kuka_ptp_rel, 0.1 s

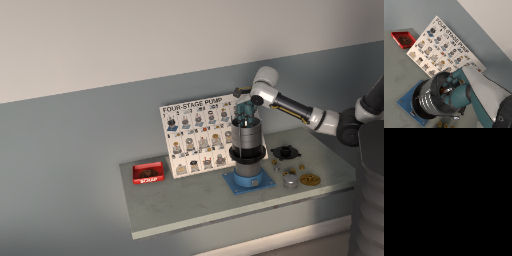R joints 20 12 96 -14 -89 42, 508 -373 250, 0 0 -100, 69 -72 0, 13, tips 15 31 124, 24 59 125, 6 60 125, -10 42 56, -22 42 51. Torso joints 446. Base. Camera 247 947 880, 31 -85 -43, -95 -30 -9

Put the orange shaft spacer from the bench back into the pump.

GRIP(0.0)
SET_thumb({thumb_x -0.7, thumb_y -4.6, thumb_z 1.8})
SET_index({index_x 0.5, index_y 1.9, index_z 0.6})
SET_middle({middle_x 0.2, middle_y 2.2, middle_z 0.7})
